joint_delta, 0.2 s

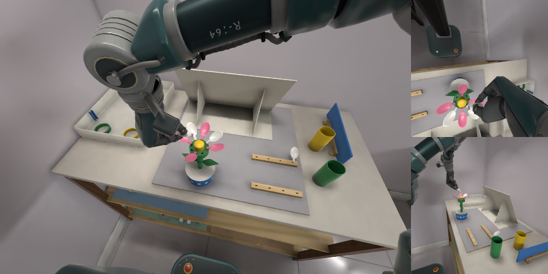R joints 130 0 -102 107 -65 70 145, 369 129 270, 57 -41 -71, -43 59 -68, 0, tips 16 37 124, 16 53 125, 6 45 63, -10 43 56, -22 42 51. Torso joints 663. Base. Camera 127 15 579, 62 13 -78, 21 -98 0

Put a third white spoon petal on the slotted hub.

R480471490518464489618500t502511496i501491496m500500500r500500500l501499501
